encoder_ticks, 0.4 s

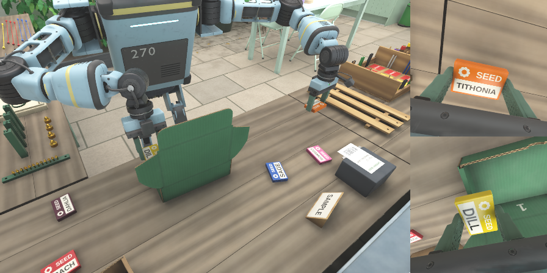R joints 104 36 -88 108 69 -84 -111, 515 -138 133, 26 1 -97, -7 100 -1, 51. L joints 110 76 -104 84 91 -75 19, 459 556 83, 0 0 -100, 19 -98 0, 77. Torso joints 445. Base. Camera 1037 -188 634, -69 29 -66, 39 92 0
3235,2456,1042,3272,2832,1094,781,51,3305,2911,870,3002,3086,1198,2262,77,445,0,0,2048

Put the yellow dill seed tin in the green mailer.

3204,2286,1025,3168,2787,1095,848,41,3306,2911,871,3004,3085,1196,2264,67,444,0,0,2048
